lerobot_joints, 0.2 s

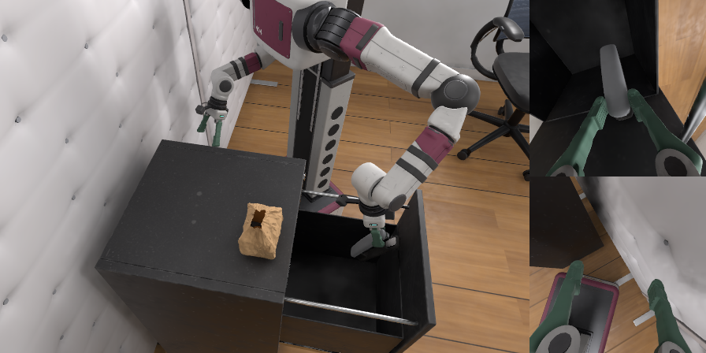R joints -30 0 108 -164 53 165, 279 -158 621, 47 13 -88, 3 -99 -13, 100. L joints -42 85 98 -113 62 -43, 133 534 749, -19 25 -95, -75 -67 -2, 32. Torso joints 687. Camera 645 759 1569, -35 -52 -78, -83 56 0
{"right_j1.pos": -30.2, "right_j2.pos": -0.4, "right_j3.pos": 107.8, "right_j4.pos": -163.6, "right_j5.pos": 53.3, "right_j6.pos": 164.7, "right_grip.pos": 100, "left_j1.pos": -42.5, "left_j2.pos": 85.0, "left_j3.pos": 97.8, "left_j4.pos": -113.4, "left_j5.pos": 61.6, "left_j6.pos": -43.1, "left_grip.pos": 32, "t1.pos": 687.3}

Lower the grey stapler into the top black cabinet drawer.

{"right_j1.pos": -30.4, "right_j2.pos": -0.5, "right_j3.pos": 109.1, "right_j4.pos": -163.8, "right_j5.pos": 54.4, "right_j6.pos": 165.0, "right_grip.pos": 100, "left_j1.pos": -43.6, "left_j2.pos": 86.8, "left_j3.pos": 98.2, "left_j4.pos": -112.1, "left_j5.pos": 60.5, "left_j6.pos": -42.5, "left_grip.pos": 0, "t1.pos": 662.6}
